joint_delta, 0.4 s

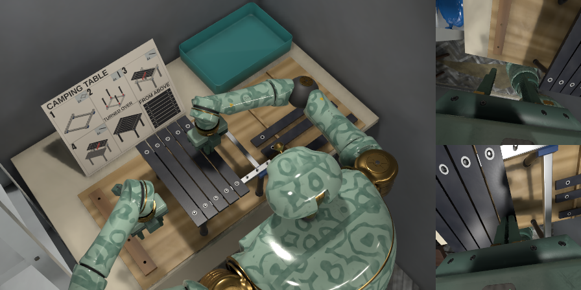R joints 92 14 -77 91 -139 126 35, 469 -19 211, 0 1 -100, -4 -100 -1, 4. L joints 129 66 -108 132 -108 109 28, 351 268 259, 0 -1 -100, -2 -100 1, 50. Torso joints 326. Base. Camera -177 406 1557, 41 -29 -86, -62 -78 -3

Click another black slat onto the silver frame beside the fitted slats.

R504498497494506504496503 L502499501498501502498500 T499 B500500500
